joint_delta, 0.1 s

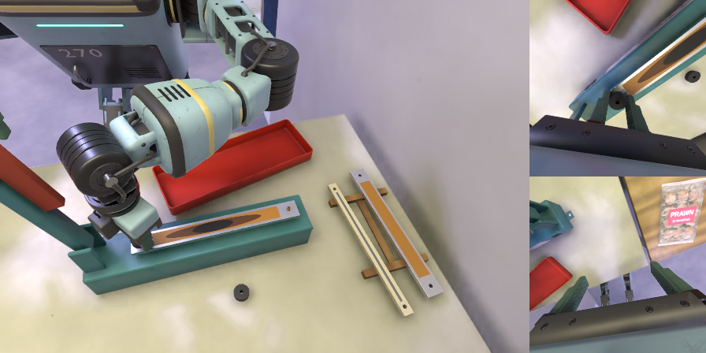R joints 148 31 -92 102 -65 96 -108, 464 -115 243, 0 0 -100, 0 -100 0, 110. L joints 124 26 -87 80 91 -95 -167, 591 139 101, 1 1 -100, 66 75 1, 28. Torso joints 339. Base. Camera 874 311 636, -60 8 -79, 8 100 4

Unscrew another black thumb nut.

R504500502498503503500500 L515500485499518507574472 T497 B500500500
